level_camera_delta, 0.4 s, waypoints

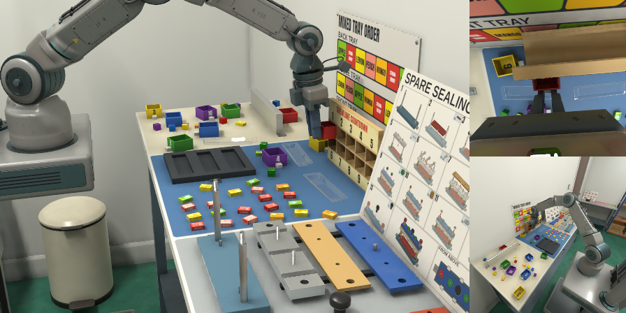R 176 475 1395, 13 99 3, 25 0 -97, 13. Base. Camera 558, -1 36 93, 100 3 0

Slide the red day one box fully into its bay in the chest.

R511500503500500500494
